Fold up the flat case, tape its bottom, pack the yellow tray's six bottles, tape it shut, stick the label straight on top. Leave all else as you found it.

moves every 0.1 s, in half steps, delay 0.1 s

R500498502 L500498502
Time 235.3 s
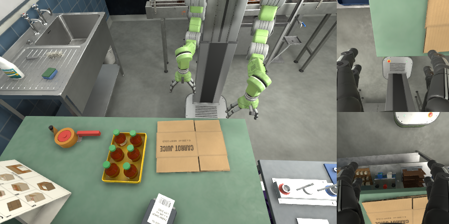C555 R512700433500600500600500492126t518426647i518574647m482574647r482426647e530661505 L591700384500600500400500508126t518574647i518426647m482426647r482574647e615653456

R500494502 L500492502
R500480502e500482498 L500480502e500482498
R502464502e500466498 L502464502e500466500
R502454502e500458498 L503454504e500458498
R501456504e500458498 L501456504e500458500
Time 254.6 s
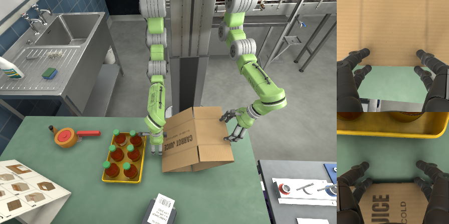C555 R474721349494600500497500600088t518448647i518552647m482552646r482448646e478653426 L558680352452587498496500600087t518552647i518448647m482447647r482553646e581629430

R508496502e502496498 L436448500e482498496
R518494500498498490500e502494498 L442452501500500502500m500503501r500494502e482498494
R532492501494498480500e496500508 L452456501500498498500e484500492
R542488503493500472500m500500501e496504514 L462464503500498496500e484500492
R550486505493500468500 L466468503500500496500e486492494
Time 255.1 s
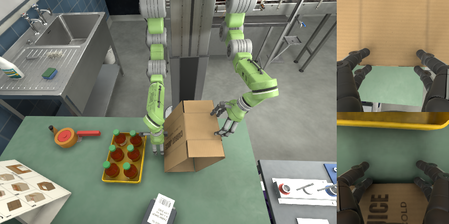C555 R479720349506600497497503600088t518448647i518552647m482552646r482448647e477653428 L547668351454589498496500600087t518552647i518448647m482448647r482553647e576628428

R554486505493500464500 L470474503500500496500r500493501e486490492
R554488505493502464500 L474482501500500494500
R558490503493504462500r500499500 L474488501500500494500m500500499r500496500
R560490503493504458500 L476494501500498494500m500498499r500498500
R560490503493504456500 L478502501498498494500r500499500
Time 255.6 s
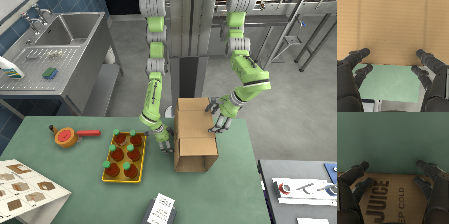C555 R497717350542590490501511599088t518448647i518552647m482552647r482449646e476654432 L540663351460592499496499600087t518552647i518448647m482449647r482547647e573625426

R558492505493506456500m500500499e496508508 L476510503498500494500r500501500e486514498
R554494505493506462500 L472522503498500494500r500502500
R548494507493506470500 L468534501498498494500r500503500
R542498507497504474500 L470544501498500492500r500503500
R538500503499502474500e500516500 L474552503498500492500e490512500
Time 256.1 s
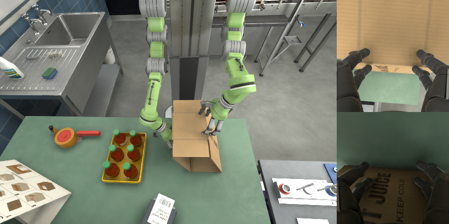C555 R510716350565574484508514599088t518448647i518552647m482552646r482448646e475656437 L533670351465594499497500600087t518552647i518448647m482448647r482550647e569628425

R534500503501500478500 L482552502r500502500
R528498503500500482500 L492548502500500496500
R520500502500500486500 L498534502498500496500
R514498502500500490500m500500501 L500524504
L502516506
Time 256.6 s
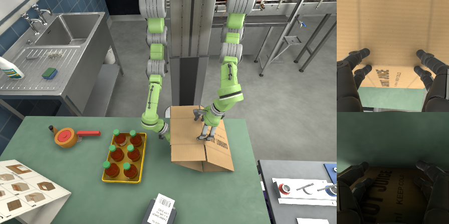C555 R516716351576563484511512599088t518448647i518552647m482552646r482448646e475659436 L530679350469595499497500600087t518552647i518448647m482448646r482553646e567631426

hold
hold
Lr500499502
Lr500498502
hold
Rm500500499 Lm500499501
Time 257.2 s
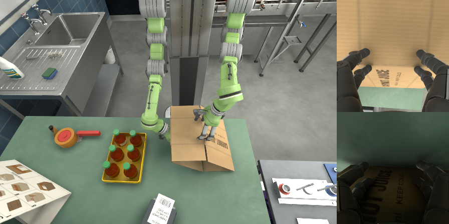C555 R516716351576563484510512599088t518448647i518552647m482552646r482448646e475659435 L531679350470595499497500600087t518552647i518448647m482448646r482553646e567631425

hold
Lr500497502
Rm500501500
hold
Lr500497502
Lr500496502
hold
hold
Rm500501500
hold
Rr500501501 Lr500495501
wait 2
Rr500501500 L512504506
L526490507500498504500m500499500
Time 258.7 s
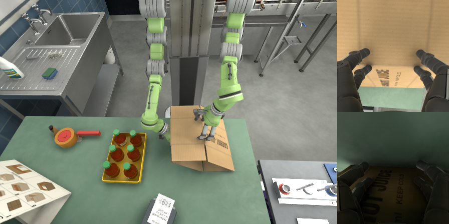C555 R516716351576563484511512599088t518448647i518552647m482552647r482448647e475659436 L531679351470595499497500600087t518552647i518448647m482447647r482552647e567631426

Rm500501500e500496498 L544470505r500496501e518506504
R500498504t500497500i500503500m500503500r500497499 L556450503498500506500
R490488504t500492500i500509500m500508500r500491500 L566450506498500506500m500501500r500499500
R478474503500500504500t500486500i500514500m500513500r500485500 L572456506500500506500r500503499
R462446507504502514500t500484500i500517500m500517500r500482500 L574466506500500506500r500504499
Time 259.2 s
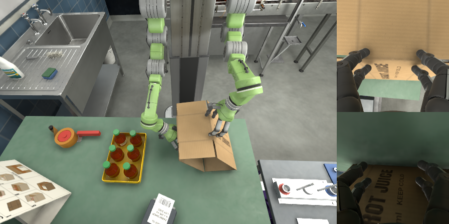C555 R514713351575564484511512599103t518440647i518559647m482559647r482441647e475658436 L547669351465594499496500600087t518552647i518448647m482447647r482548648e574628427

R450422513507504526500t500487500i500515500m500515500r500485499 L574470504500500506500
R442406515509504534500t500492500m500509500 L576476506500500504500
R440402515513506536500t500496500 L576480506500498502500t500503500i500497500m500498500r500504500e528496495
R440410505515516530500e496462484 L562478510502488500500t500508500i500491500m500492500r500509500e520502500
R438424492517528522500e496482486 L542472511504474494500t500514500i500486500m500487500r500514500e510498508
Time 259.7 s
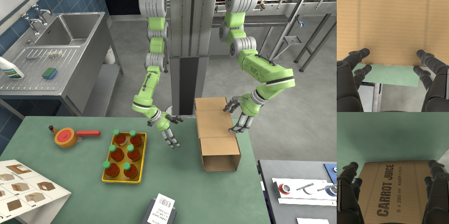C555 R499690353554583486516506598126t518426647i518575647m482574647r482426646e474649438 L566662352461592497492500600093t518555647i518446647m482446647r482555647e581625428

R437444476520548508500e489476478 L518468516506458490500t500516500i500483500m500483500r500517500e498506518
R433458462520566494500e484470482 L496464520504444488500t500513500i500485499m500485499r500515499e487514526
R429466458518576488500 L481472524502436490500e481522536
R427468460516578486500 L475486527502432494500t500505500m500496500
R427466460514578482500 L471496527498430498500t500502500i500499500r500501500
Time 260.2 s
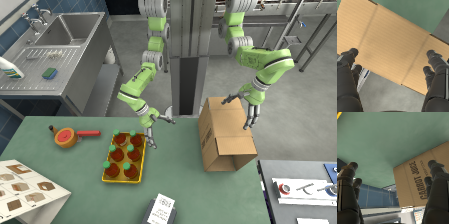C555 R480679343545585472568488572126t518426647i518574647m482574647r482426646e470644434 L566655357474595483443499582126t518573647i518426646m482426646r482574646e578629437

R425466460512578480500 L471502527496428500500
R421466464513578478500 L469506529496428502500
R419464468511578478500 L469506527496428504500
R415462472509578476500 L469508527494428502500
R415464476507574474500 L469508527494430502500
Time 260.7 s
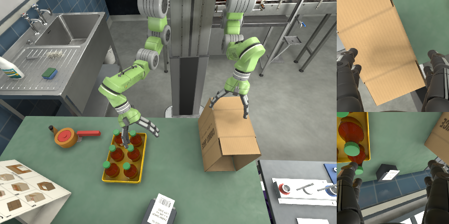C555 R458670333534581452593465507126t518426647i518574647m482574647r482426646e464639432 L558657363491594466404501528126t518574647i518426646m482426647r482574646e574635451

R430468482505560478500 L475504523496444502500
R450476489502544486500 L484502516498460502500
R474488495500524494500 L492502508498478502500
R494496498500508498500
L502500502500500500500
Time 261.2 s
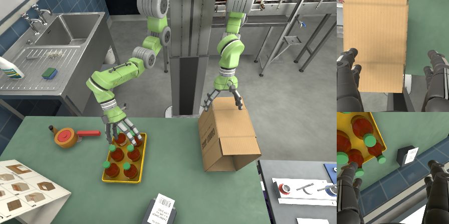C555 R445665329526578444585453474126t518426647i518574647m482574647r482426646e462637431 L554657367501593462400500496126t518574647i518426646m482426647r482574646e573636455

hold
hold
R502498504
L502500504
L504500502
hold
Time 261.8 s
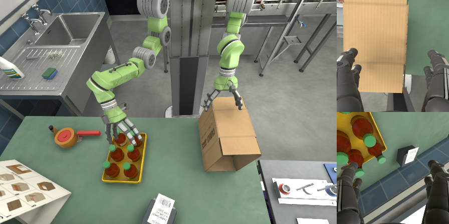C555 R446665329526579444585454474126t518426647i518574647m482574647r482426646e462637431 L554658367501593463400500496126t518574647i518426646m482426647r482574646e573636455

hold
hold
Lt500502499i500499500m500499499r500501500
Lt500509495i500491496m500491495r500509496
Lt500518488i500481489m500481489r500519489
Lt500523483i500476484m500475484r500524484
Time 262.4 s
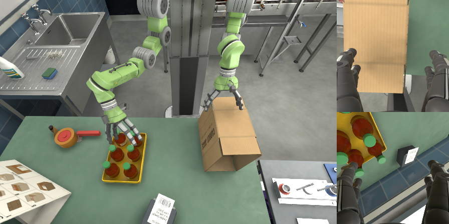C555 R446665329526579444585454474126t518426647i518574647m482574647r482426646e462637431 L554658367501593463400500496126t518586639i518414641m482414641r482586641e573636455

Lt500519485i500479486m500479486r500521486
Li500487490r500513490
Lt500504496
hold
hold
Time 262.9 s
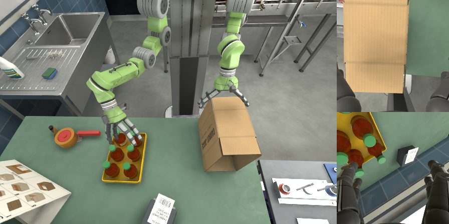C555 R446665329526579444585454474126t518426647i518574647m482574647r482426646e462637431 L554658366501593463400500496126t518601627i518398629m482398629r482602629e573636455

Re502490504 L508508500
L516518494
L524528489
L530536485500502500500
L534540485
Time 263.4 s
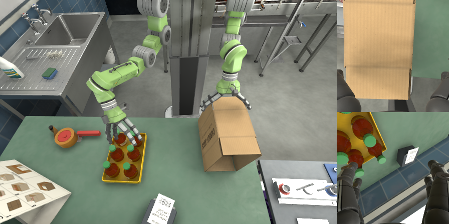C555 R446665329526579444585454474126t518426647i518574647m482574647r482426646e462636431 L558663364501593463400500497126t518601627i518398629m482398629r482602629e574638455

L532540485t500497502i500503502m500503501r500497502
L528534487t500492507i500510506m500509505r500490506
L522526491t500488510i500513508m500513507r500487508
L514514496t500488509i500513508m500513508r500487508
Lt500492506m500501500
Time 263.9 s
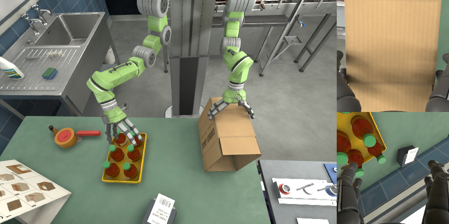C555 R446665329526579444585454474126t518426647i518574647m482574647r482426646e462636431 L565672360501593463400500497126t518590636i518410636m482408634r482591635e575642455

Lt500500499i500501500m500503502r500498501
Lt500500499i500503502m500506504r500495503
Li500503502
hold
L500500502500502500500
hold
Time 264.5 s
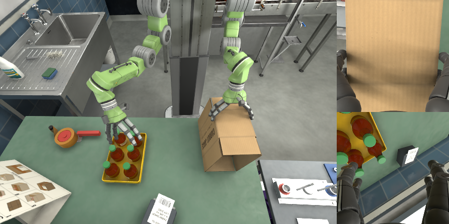C555 R446665329526579444585454474126t518426647i518574647m482574647r482426646e462636431 L565671360501593463400500497126t518588636i518411637m482408635r482591636e575642455

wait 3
Lt500496502i500509504m500512506r500488506
Lt500489505i500519508m500522510r500479510
Lt500488506i500522509m500525511r500476511
Lr500476510
L500496502t500489505r500476510
L502486502i500521508
L502470500498504498500
L502454498496512496500
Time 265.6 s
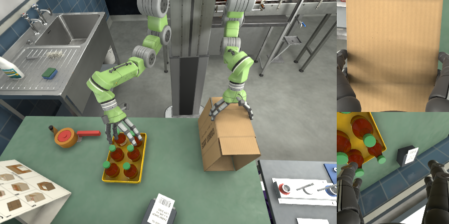C555 R446665329526579444585454474126t518426647i518574647m482574647r482426646e462636431 L565670360501593463400501498126t518586638i518414638m482410636r482589636e575641454

L500448496492528490500
L500448492488546482500
L498454490485560472500
L496458486481570466500
L490460488479576461500
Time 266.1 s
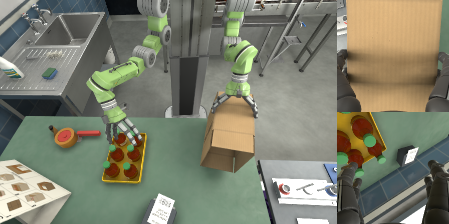C555 R446665329526579444585454474126t518426647i518574647m482574647r482426646e462636431 L565657357501589454409519536126t518586638i518414638m482410636r482589636e574641452

L486462492477576457500
L484466496475572455500
L482470500475570451500
L480474506477570449500
L478480509477568447500
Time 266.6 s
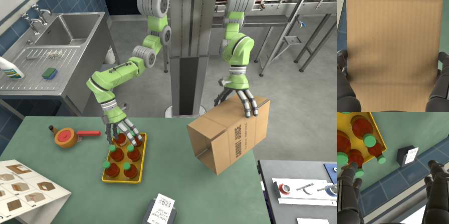C555 R446665329526579444585454474126t518426647i518574647m482574647r482426646e462636431 L560648355498577436467560573126t518586638i518414638m482411636r482589636e574647456

L480488512475566445500
L480492516473564443500
L480500519473560441500
L481508522474556437500
L485516524472554435500
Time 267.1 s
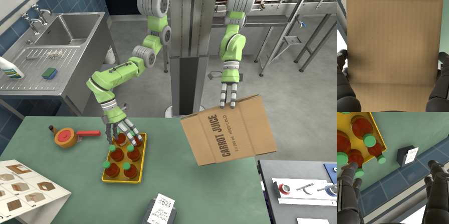C555 R446665329526579444585454474126t518426647i518574647m482574647r482426646e462636431 L554646358493563423545571554126t518587637i518414638m482411636r482590636e576655466

L489524524472554435500m500521510r500475511
L493532524472550433500
L497540522470546431500
L502544520470542435500
L504542516471536441500
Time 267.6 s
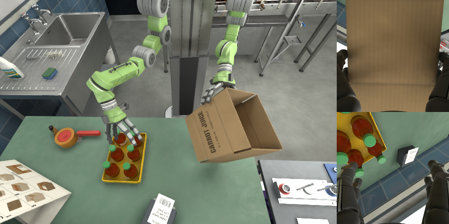C555 R446665329526579444585454474126t518426647i518574647m482574647r482426646e462636431 L551655363488545412596527500126t518587637i518414638m482411636r482590636e583660485

L506536512477526453500
L504530508485518470500
L502520504490510484500
hold
L502500502
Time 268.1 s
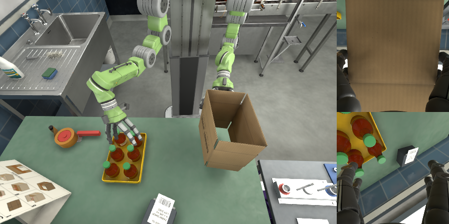C555 R446665329526579444585454474126t518426647i518574647m482574647r482426646e462636431 L552662365485537409599500484126t518587637i518414638m482411636r482590636e585660492

hold
hold
B500497501
B500490502
B500480505
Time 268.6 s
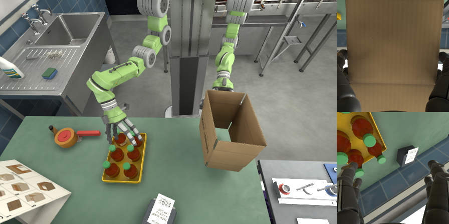C555 R446664329526579444585454475126t518426647i518574647m482574647r482426646e460636431 L552662365485537408599501484126t518587637i518414638m482411636r482590636e583660493

Lm500520509r500474511 B499470508
B499461511
B499453512
L492498502498500498500 B499447513
B499444515
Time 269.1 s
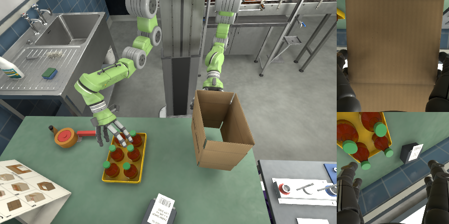C555 R431665326528579445586454478126t518426647i518574647m482574647r482426646e441636428 L536662366488537408599500487126t518587637i518414638m482411636r482589636e561660494

B499443516
B499444515
B499446514
L504498504 B499451513
B499457512
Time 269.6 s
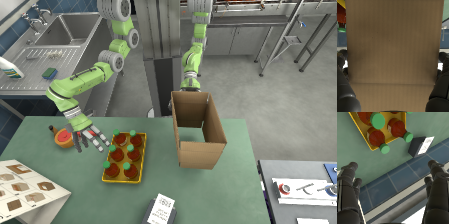C555 R409665320531579447587454482126t518426647i518574647m482574647r482426646e414636423 L512662365494537407600500493126t518587637i518414638m482411636r482589636e531660496

B499464509
B499473507
B499484504
hold
hold
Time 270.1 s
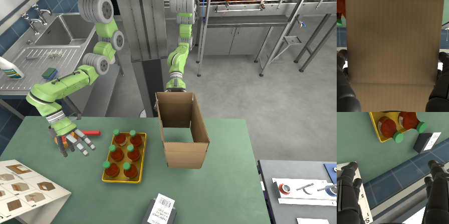C555 R398665317533579447587453485126t518426647i518574647m482574647r482426646e403636421 L500662365496537407600499496126t518587637i518414638m482411636r482589636e518660496

hold
hold
hold
Lm500519509r500473511
hold
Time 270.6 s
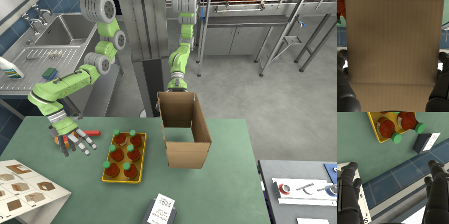C555 R400664317532579447587454485126t518426647i518574647m482574647r482426646e404636421 L502662365496537407600500496126t518587637i518414638m482411636r482589636e519660496

hold
hold
hold
L504516503
L504534503
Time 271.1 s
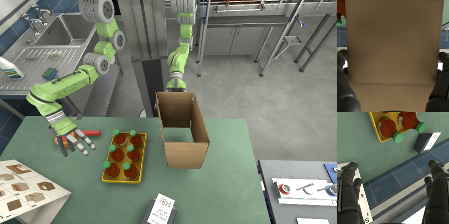C555 R400665317533579447587454485126t518426647i518574647m482574647r482426646e403636420 L501662365496537407600500496126t518587637i518414638m482410636r482589636e518660496

L503550505
L505556505
L503546505
L501530504
L502520502
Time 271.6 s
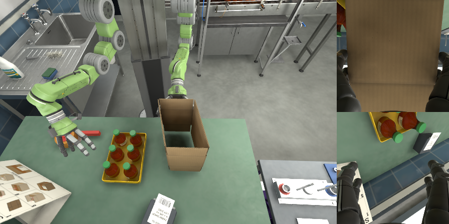C555 R399665317533579447587454485126t518426647i518574647m482574647r482426646e403636421 L502675366496537407600500496126t519586637i518414638m482410636r482589636e519660499

L502514502
hold
hold
Lm500518508
Rt500496498i500504498m500504498r500495499
Rt500487492i500514492m500514492r500486493
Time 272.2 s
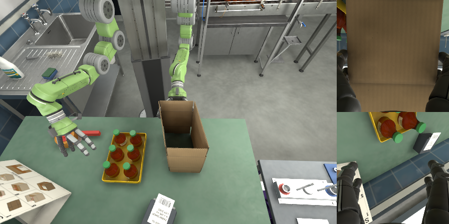C555 R400665317533579447587454485126t518425647i518575647m482575647r482425646e403636420 L502677366496537407600500496126t518586637i518414638m482410636r482589636e518660499

Rt500478485i500523486m500523486r500478487
Rt500477482i500524484m500524484r500477484
Rt500485487
hold
Ri500503497 L500500502
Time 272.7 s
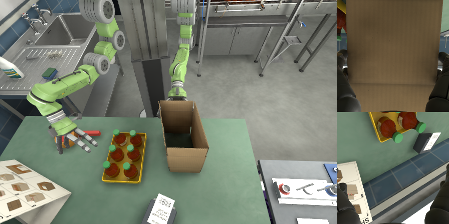C555 R400665317533579447587454485126t518399627i518601630m482601630r482399630e403636420 L502677366496537407600500496126t518586637i518414638m482410636r482589636e518660500

hold
R502498502500502498500t500503502i500497501m500498501r500503501
R504498503507510495500t500508507i500491505m500491505r500509505
R505496505516520490500t500512510i500487508m500488507r500513508
R511494506525532483500t500512510i500487509m500488508r500513509
R515490506531542478500t500512509i500488508m500488508r500512508
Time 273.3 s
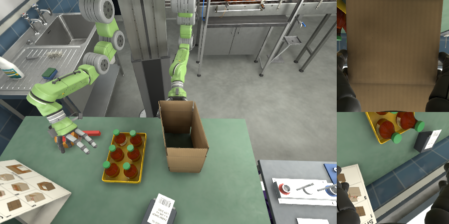C555 R400664318532581450582451472126t518408635i518592635m482592635r482408635e404633419 L502677366496537407600500496126t518586637i518414638m482410636r482589636e518660499

R523486505533546479500t500512508i500488508m500488508r500512508
R535482507533546481500t500503501i500494503m500493503r500506503
R545476509533544485500t500513505i500477508m500477508r500523508e515472480
R553472510532542487500t500501501i500497502m500497502r500503502e520478477
R563468511528540490500t500500501m500501501e524482477
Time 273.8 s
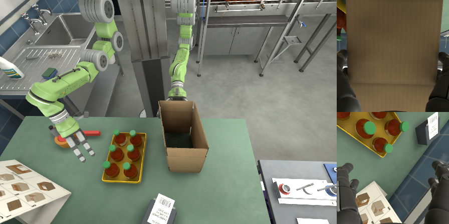C555 R409660319528589464552454428126t518423644i518572646m482573645r482428646e407625414 L502677366496537407600500496126t518586637i518414638m482410636r482589636e519660499

R573466515525538494500t500496499i500506499m500505500r500494499e529482480
R582460518525536496500t500500501i500504498m500503499r500496498e535484479
R590452521520534499500t500501501i500502499r500498499e539480481
R597450528518532501500e544480488 Li500522509r500472512
R602448533514528502500e548478493
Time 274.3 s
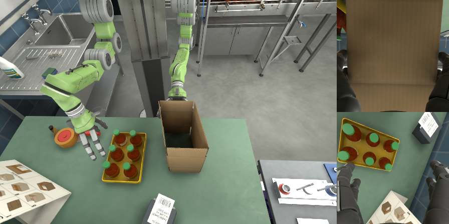C555 R431650324521595475521471407126t518422645i518578644m482578644r482422644e417621410 L502677366496537407600500496126t518586637i518414638m482410636r482589636e519660500

R601448539510524503500e551478497
R597448540507520505500e548474503 Le500500500
R578458536504516503500e540480500
R555468526502512502500e528484502
R528484514
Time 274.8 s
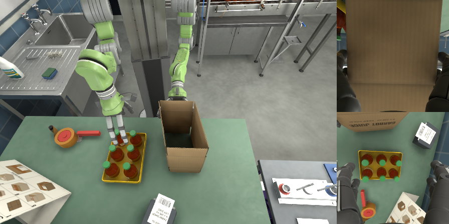C555 R455638333513597478504478403126t518422645i518578644m482578644r482422644e428616411 L502677366496537407600500496126t518586638i518413638m482410636r482589637e519660500

hold
R498500502
R498498502
R504498501
R537500495502498502500
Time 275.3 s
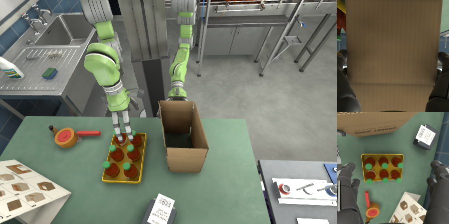C555 R457636334513597479502478402126t518422645i518578644m482578644r482422644e429615411 L502677366496537407600500496126t518586638i518413638m482410636r482589637e519660500

R572504488503496505500
R589506485505494507500
R591504483505494507500
R589504483503496507500
R589504485503496507500e560480466
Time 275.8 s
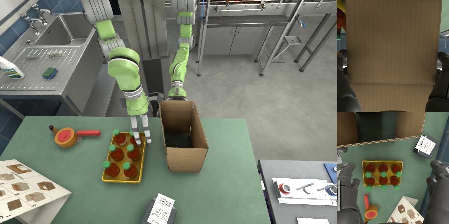C555 R477638330508598484507483402126t518422645i518578644m482578644r482422644e442608402 L502677366496537407600500496126t518586638i518413638m482410636r482589637e519660500

R589504487503494507500
R589502485503494505500
R587502482501496504500 Lt500490504i500524509m500519509r500473510
R583508484501496504500
R562530493
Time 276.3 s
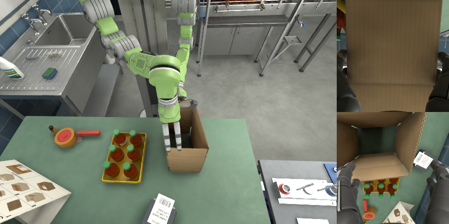C555 R501639325502599488512488402126t518422645i518578644m482578644r482422644e459597393 L502677366496537407600500496126t518586638i518413638m482410636r482589637e519660500

R538552500498498500500
R514558504
R501546510
R493530523e493540517
R491514533500500500500e493536523
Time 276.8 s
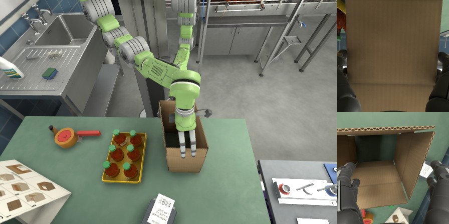C555 R509651326502599488514488402126t518422645i518578644m482578644r482422644e461605395 L502677366496537407600500496126t518586638i518413638m482410636r482589637e519660500

R492510543502500500500e493532523
R491512549504500501500
R487520549506504501500i500497502
R481528546508508501500i500494503
R480534538510512501500i500491504
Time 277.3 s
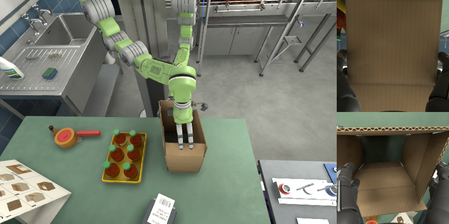C555 R506656338502599490511490401126t518422645i518585641m482581643r482422644e458613402 L502677366496537407600500496126t518586638i518413638m482410636r482588637e519660500

R480538529512514502500i500489505m500496502 Lt500491504m500520509r500475510
R479538519512514502500i500488505
R480536511512514502500i500488505m500494503
R481534505512514502500i500489505
R484530500510512501500m500495502
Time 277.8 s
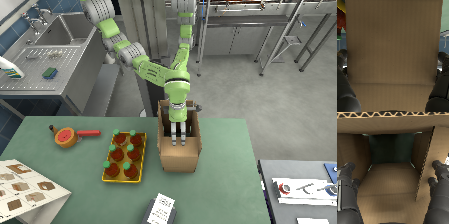C555 R502663343501600496500496400126t518422645i518578644m482579644r482422644e455616404 L502677366496537407600500496126t518586638i518413638m482410636r482588637e519660500

R488522498
R492508499
R495470503502500500500i500498501m500499501
R499434508500498502500
R500412512494494501500i500499500m500501499e505460507
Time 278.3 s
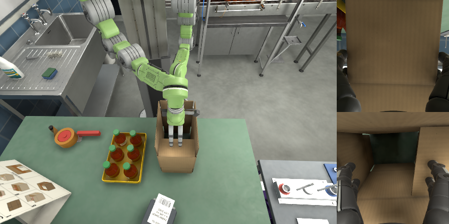C555 R501661343500600498496498400126t518422645i518574646m482576645r482422644e455612404 L502677366496537407600500495126t518586638i518413638m482410636r482588637e518660500

R496408514488490500500i500500501m500502499e500468514
R488410525486490500500i500503499e492474529 Le500496498
R480418540484492500500i500504498 Li500525509m500521510r500476510
R472454556486494500500i500503498
R470488564486498500500
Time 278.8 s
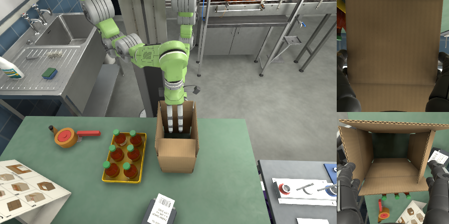C555 R499639349501599485504485401126t518422645i518576646m482578645r482422644e451608414 L502677366495537407600500495126t518586638i518413638m482410636r482588637e518660500

R477520549490500501500
R484538524492500501500
R493538493494500501500
R498526473496502501500
R502514462496502501500
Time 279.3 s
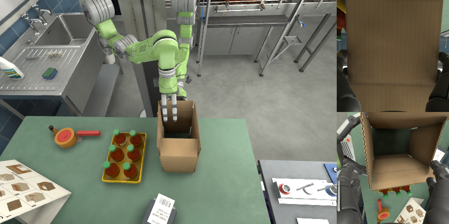C555 R495645355501597476505476403126t518422645i518577645m482578645r482422644e447618420 L502677366496537407600500496126t518586637i518413638m482410636r482588637e518660500

R500506456496500499500
R500506458494500499500e510512475
R500512462494500499500e509518477 Le500510498
R499520465r500505502
R498524469t500503501r500506503
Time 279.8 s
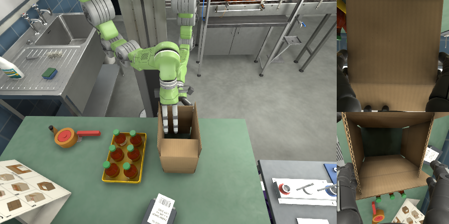C555 R495648344501596474504474404126t518419644i518577645m482578645r482418642e450620413 L502677366496537407600501496126t518586637i518414638m482410636r482588636e518661499

R497528477r500507503
R496530483498502500500t500504501r500507504
R496530489504504499500r500507503
R493532493512506500500r500506503
R492534499520506501500
